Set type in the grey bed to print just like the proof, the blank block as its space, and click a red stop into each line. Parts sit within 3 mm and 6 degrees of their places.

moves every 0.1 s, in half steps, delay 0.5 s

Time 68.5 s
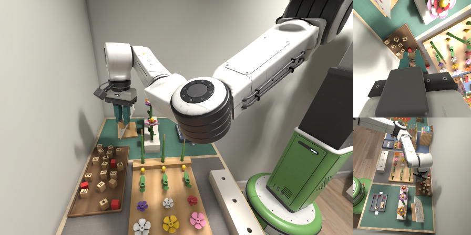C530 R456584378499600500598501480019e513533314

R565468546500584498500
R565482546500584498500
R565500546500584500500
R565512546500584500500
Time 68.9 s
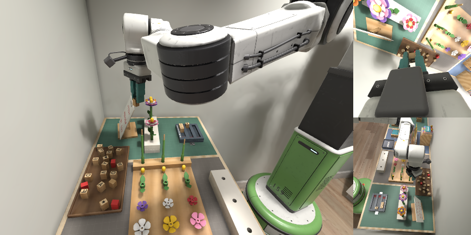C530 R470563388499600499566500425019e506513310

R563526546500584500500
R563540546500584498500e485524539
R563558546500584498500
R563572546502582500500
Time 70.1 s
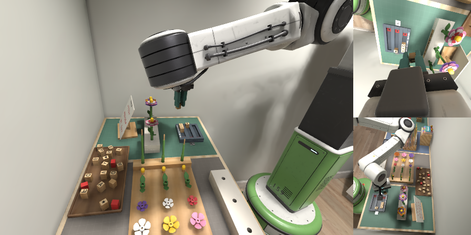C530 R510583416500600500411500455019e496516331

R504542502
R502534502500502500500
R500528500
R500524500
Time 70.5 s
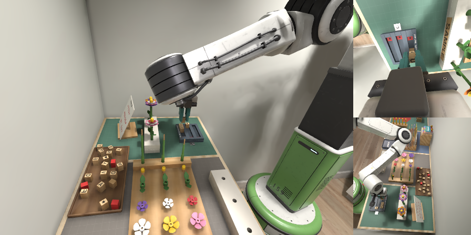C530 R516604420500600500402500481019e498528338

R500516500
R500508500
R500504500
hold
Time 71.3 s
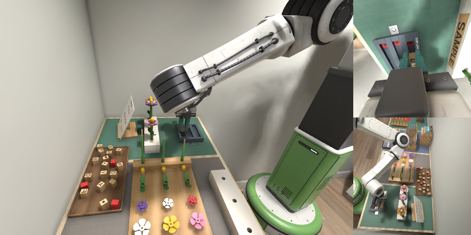C530 R517616421500600500401500484019e501534340

R500504500
R500508500
R500510500
R500510500
R500510500
R500510502
R498510506
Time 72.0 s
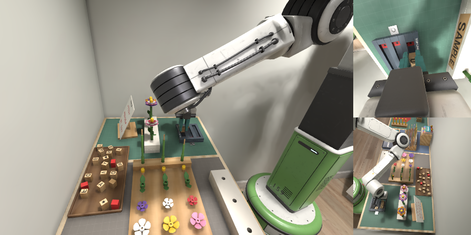C530 R516617421500600500401500484019e501535340

R498506506500500500510
R500502504500500500507
R500500502
hold
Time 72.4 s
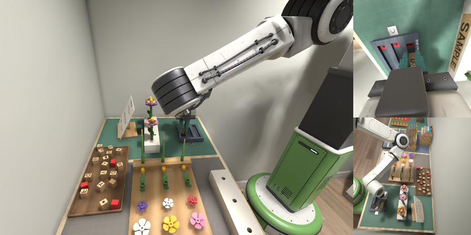C530 R516619421500600500401500484019e501536340

hold
hold
hold
hold
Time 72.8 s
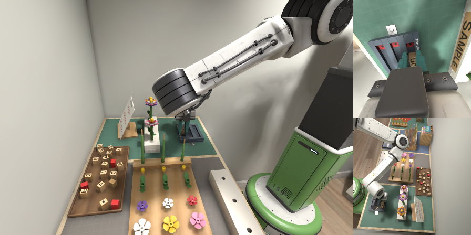C530 R516620422500600500401500484022e501536341

R500492500
R500482500
R500474500
R500466500
R498452496500498500500
R493438492500496500500
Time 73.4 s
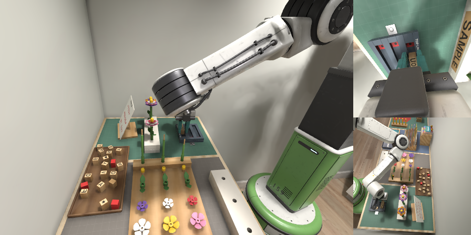C530 R516620422500600500401500484026e501537341

R487418485500494500500
R480404477500492500500
R467396464500488500500
R455394453498482498500
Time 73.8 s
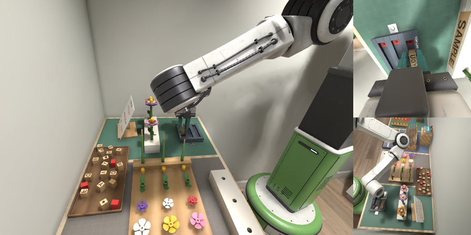C530 R516616422500600500401500484026e500534341

R446398442498480498500
R441406434500478500500
R435416424500476500500
R432426420500476500500
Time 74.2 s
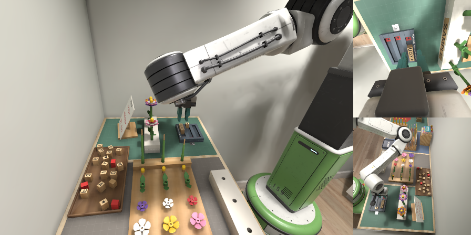C530 R514599419500600501402500480026e497525335

R428436415498478500500e539454425
R427448407498478500500
R427464401500478500500
R427480397500478500500
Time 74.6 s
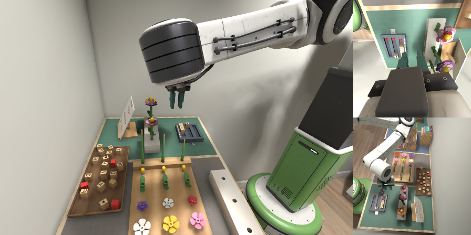C530 R503577407500600500406500466026e498511321

R428500393498482500500
R432518392498484500500
R439536394500486500500
R443550396500488500500
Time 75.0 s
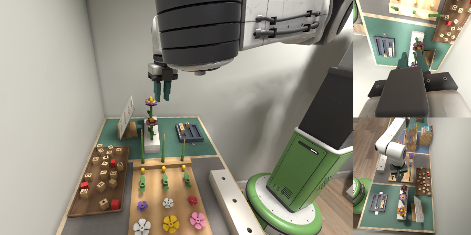C530 R488563389500600500413500451026e507500305

R449564399500490500500
R453574405498492502500
R458584413
R460590419500498502500
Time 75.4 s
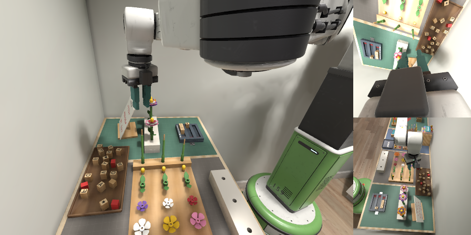C530 R473563366500600500421500439026e517497293

R467600428500498500500
R472606438
R479604457
R488596475
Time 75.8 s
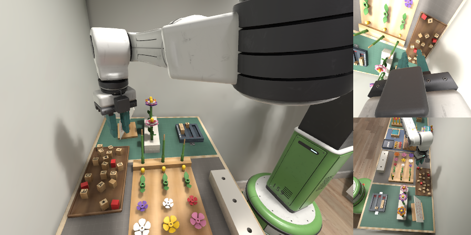C530 R461576344501600500426501433026e524503288

R493580486e501550520
R495560492
R498536498
R500518500
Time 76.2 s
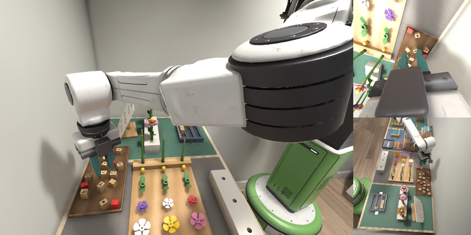C530 R455594330501600500427501432026e526513289

hold
hold
hold
R500500500
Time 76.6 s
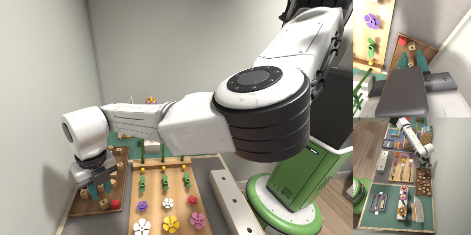C530 R452612324501600500427501432026e526523293

hold
hold
hold
R500508500
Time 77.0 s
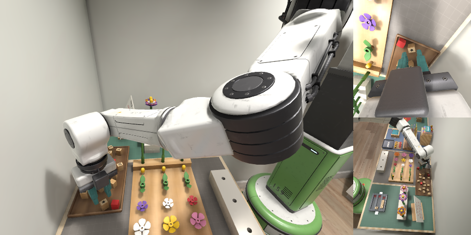C530 R452616324500600500427500432026e525524294

R500518500
R500524500
R500522502
R500516502
R500510500500498502488
hold
R502500500500500500500
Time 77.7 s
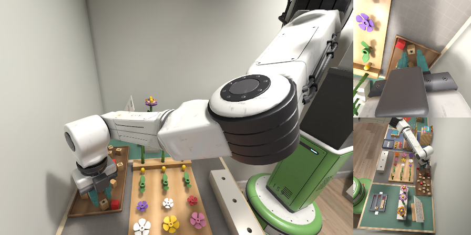C530 R452619324500600500427500432026e525525295

hold
hold
hold
R500500500500500500494
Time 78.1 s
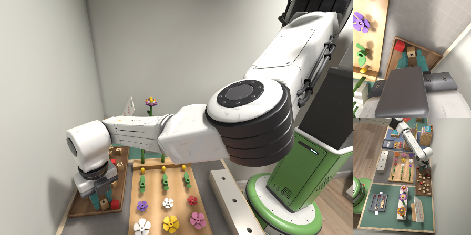C530 R452622324500600500427500432026e525527296

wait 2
R500488500
R500474500
R500458500
R500446500
R500434504500504500500
R503424510500510500500
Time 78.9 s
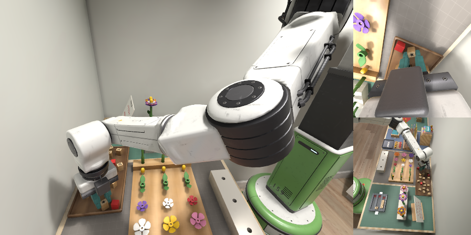C530 R452622324500600500427500432019e525527296

R506410522500518500500
R508396532500528498500
R513390549500546498500
R519392569500562500500
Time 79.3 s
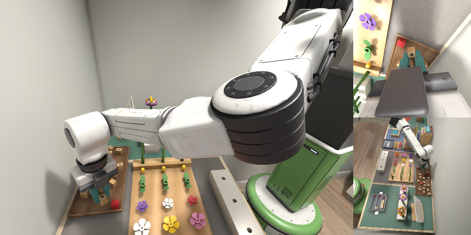C530 R452614324500600500427500432019e526523293

R524398583500574500500e478440506
R526406588500582498500
R528416592500588498500
R533428594500590498500
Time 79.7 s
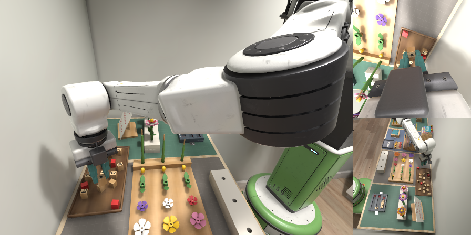C530 R453595328500600500419499442019e526512289

R537442594502590498500
R538454590502590498500
R542464587500590500500
R546476585500590500500
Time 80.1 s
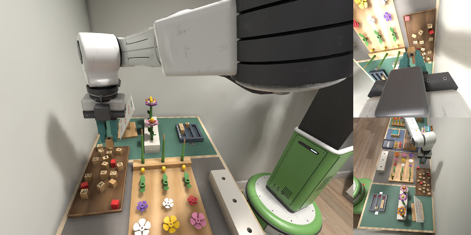C530 R458574344499600499401499490019e522498289

R550488583500590500500
R554498579502590500500e470504534
R559510576502590500500e469514540
R563520572500588500500
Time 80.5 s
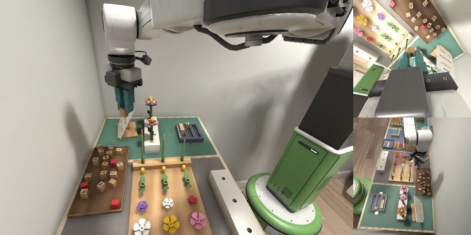C530 R464562361500600500411500546019e515489295

R567532570500588500500
R571542567500590498500
R573556565500590498500
R575566563500590500500
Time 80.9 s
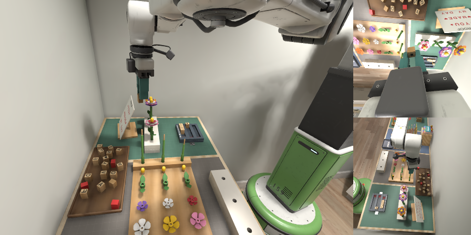C530 R474558379499600500459500591019e508486302

R576578559500588500500
R576590555500584500500
R572600551502576500500
R563604544502566500500
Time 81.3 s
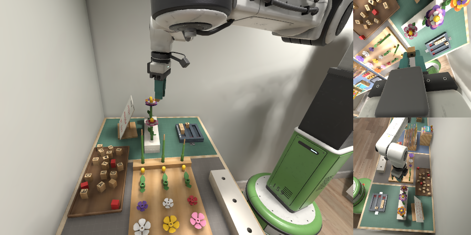C530 R489564396500600500532500595019e501490312

R546598531502548500500e498566554
R529588520500532500500e504562536
R517572511500518500500
R511558507500510500500
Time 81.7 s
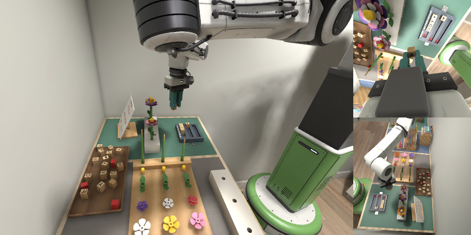C530 R505581409500600499583500556019e494500327

R504542502500506502500
R502534502
R500528500
R500526500
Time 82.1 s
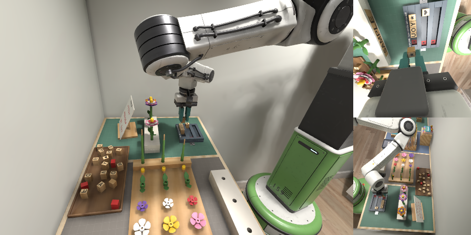C530 R516602416501600500598500522019e492513339

R500518500
R500508500
hold
R500500500
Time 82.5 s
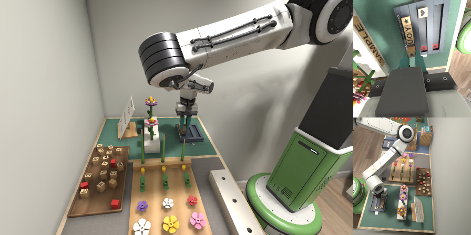C530 R517612417500600500599500516019e493520342

hold
hold
hold
R500502500
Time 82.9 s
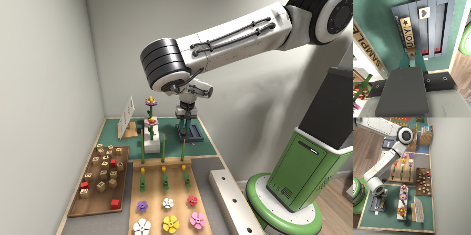C530 R517616417500600500599500516019e494522343

R502504500
R502506500502500498500
R502508500
R500512498500500500500
R500512500
R500510502
R500508504
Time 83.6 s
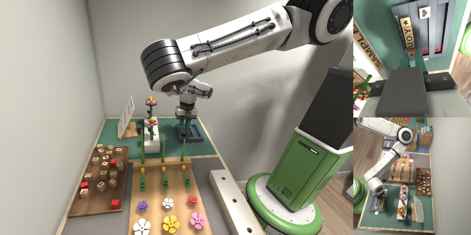C530 R517617417500600500599500516019e494522343

R498506504
R498504504
R500500504500500500510
R502500502500500500506
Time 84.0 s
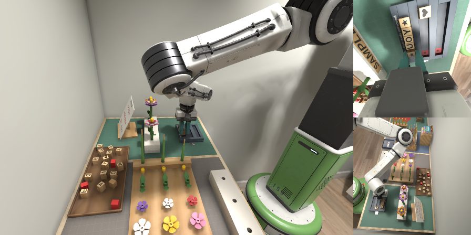C530 R517619417500600500599500516019e495524343

hold
hold
hold
R500498500
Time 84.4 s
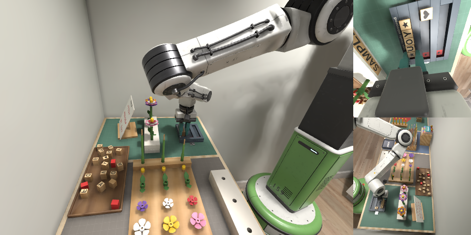C530 R517620418500600500599500516019e495525343

hold
hold
R500500500
hold
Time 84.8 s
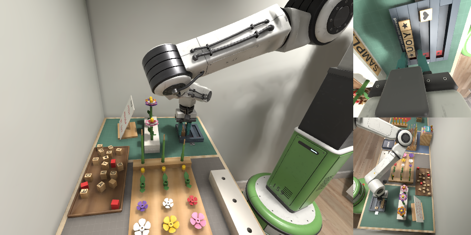C530 R517621418500600500599500516029e495525344

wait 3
R500492500
R500482500
R500472500e497488492
R500466500
R498452498500496500500
R494438498500490500500
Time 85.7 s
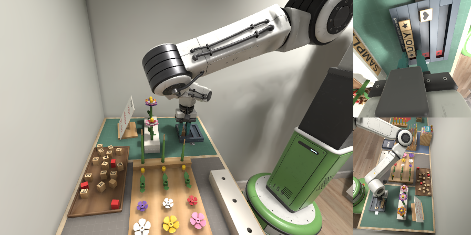C530 R517621418500600500599500516025e495525344

R486418495500482500500
R479402491500472500500e494450468
R465390484500454500500
R450388479500436500500
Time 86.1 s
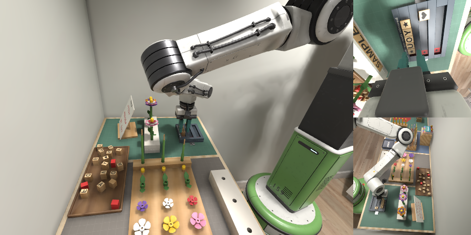C530 R517615418500600500599500516025e494522343

R440394474498422500500
R436404472498416498500
R434418472500412500500
R434432472500412500500
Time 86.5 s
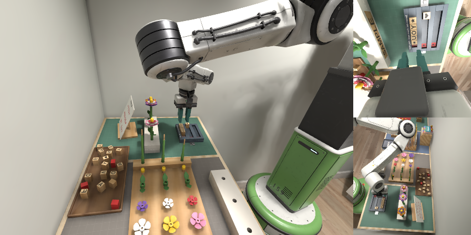C530 R514599417500600501596500529025e492513338

R436446470500412500500e514482467
R436456470500414500500e512486473
R434468472500414500500e510490477
R434476472500412500500e509496483
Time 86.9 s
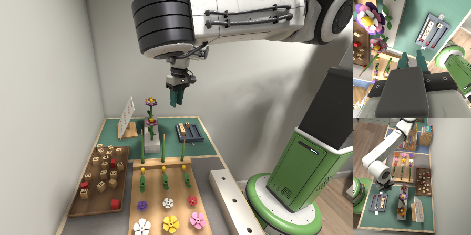C530 R503576412500600500567500574025e494501328

R434488472500412500500
R434500472500412500500
R436512472500414500500
R436520472500414500500
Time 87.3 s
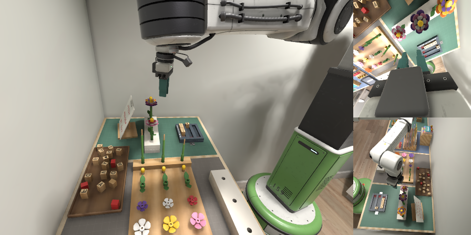C530 R490565406500600500517500599025e496496320

R436532470500412500500
R434542472498412502500
R434554472498414502500
R436566472500414500500e503550510
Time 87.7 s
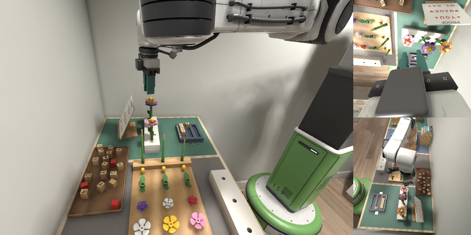C530 R475561400500600500447500585025e498496317

R436580472500414502500e503560516
R436594472500414502500e504568524
R442606476500420502500
R450612477500432502500
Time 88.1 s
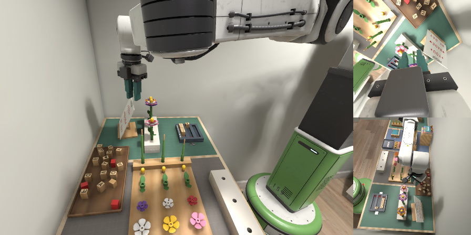C530 R461567393500600500407500536025e499500317

R465608486500452502500
R477600492500470502500
R488580497500484502500
R494560498500492502500
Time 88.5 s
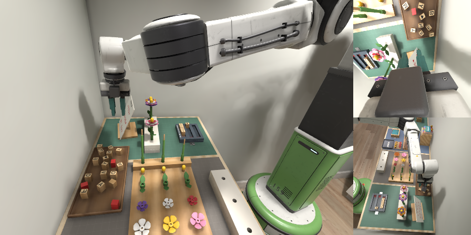C530 R447584387500600500404500473025e499512321

R498536500
R498518500500498500500
R498506502
R500502502
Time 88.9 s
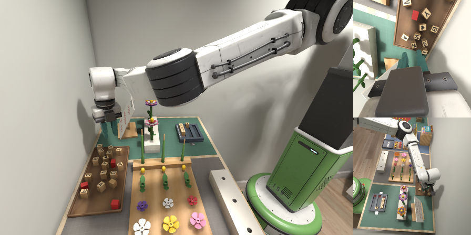C530 R439607384500600500421500439025e500525328

hold
hold
hold
R500508500
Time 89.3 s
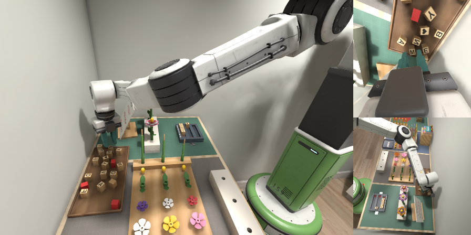C530 R438616383500600500423500436025e501529332

R500516500
R500522500
R500522498
R500518500
R500510500500500500486
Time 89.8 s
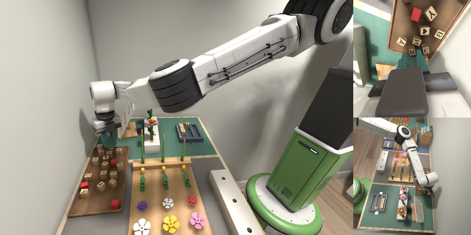C530 R438616383500600500424500435025e501529332

R500504502
hold
hold
hold
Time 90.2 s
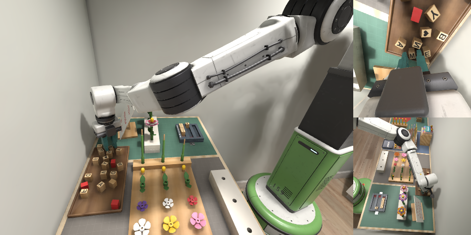C530 R438621383500600500424500435025e501531334

hold
R500498500500500500495
R500498500500500500504
hold
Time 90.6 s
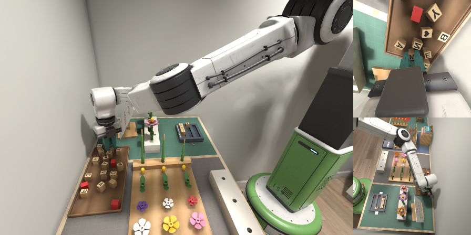C530 R437622384500600500424500435015e501532335

R502500500
hold
R500498500
R500488500
R500474500
R500460500
R500448500
R504436500
R510426503500502500500
R517412507
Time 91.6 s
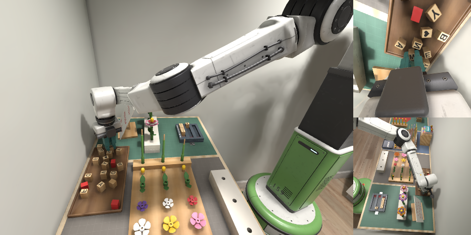C530 R438621383500600500424500435015e501532334

R527400510
R543394515500502500500e500456464
R558394522500504498500e504460466
R570400527500508498500
